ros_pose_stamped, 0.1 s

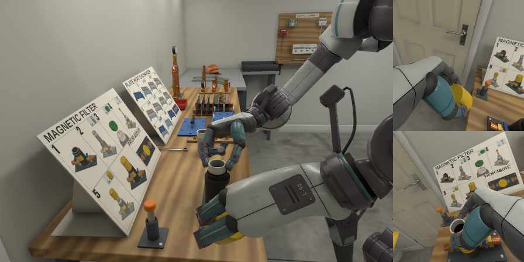R 701 28 133, 47 68 -57, 82 -57 0, 22, tips 21 28 153, 22 87 154, 9 55 85. L 772 266 178, 12 -63 -77, -98 -18 0, 50, tips 21 -22 153, 30 -92 154, 6 -94 154. Base. Camera 900 554 457, -25 -89 -39, -96 28 -3
right_pose: {position: {x: 0.7011, y: 0.0279, z: 0.1332}, orientation: {x: -0.784, y: -0.410, z: -0.412, w: 0.216}}
right_gripper: {position: 0.0223}
right_thumb: {thumb_x: 0.0210, thumb_y: 0.0282, thumb_z: 0.1529}
right_index: {index_x: 0.0223, index_y: 0.0872, index_z: 0.1544}
right_middle: {middle_x: 0.0085, middle_y: 0.0545, middle_z: 0.0847}
left_pose: {position: {x: 0.7719, y: 0.2662, z: 0.1783}, orientation: {x: 0.724, y: -0.601, z: 0.261, w: 0.217}}
left_gripper: {position: 0.0502}
left_thumb: {thumb_x: 0.0215, thumb_y: -0.0225, thumb_z: 0.1532}
left_index: {index_x: 0.0300, index_y: -0.0919, index_z: 0.1545}
left_middle: {middle_x: 0.0060, middle_y: -0.0942, middle_z: 0.1541}
base: {forward: 0.0000, left: 0.0000, turn_left: 0.000}

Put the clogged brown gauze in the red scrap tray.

right_pose: {position: {x: 0.7011, y: 0.0280, z: 0.1632}, orientation: {x: -0.784, y: -0.410, z: -0.412, w: 0.216}}
right_gripper: {position: 0.0073}
right_thumb: {thumb_x: 0.0216, thumb_y: 0.0375, thumb_z: 0.1511}
right_index: {index_x: 0.0233, index_y: 0.0783, index_z: 0.1525}
right_middle: {middle_x: 0.0085, middle_y: 0.0545, middle_z: 0.0819}
left_pose: {position: {x: 0.7719, y: 0.2662, z: 0.1785}, orientation: {x: 0.724, y: -0.601, z: 0.261, w: 0.217}}
left_gripper: {position: 0.0350}
left_thumb: {thumb_x: 0.0228, thumb_y: -0.0415, thumb_z: 0.1501}
left_index: {index_x: 0.0291, index_y: -0.0810, index_z: 0.1524}
left_middle: {middle_x: 0.0068, middle_y: -0.0872, middle_z: 0.1523}
base: {forward: 0.0000, left: -0.0001, turn_left: 0.000}
